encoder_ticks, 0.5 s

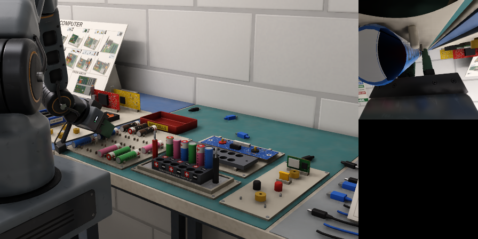R joints -40 50 110 60 -39 158, 521 252 829, 78 -6 -62, 8 100 0, 19. Torso joints 515. Base. Camera -319 -603 1213, 78 56 -29, 58 -81 -1
1594,2619,3302,2729,1603,3848,19,515,0,0,2048

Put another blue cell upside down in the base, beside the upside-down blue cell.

1597,2573,3324,2761,1611,3794,0,515,0,0,2048
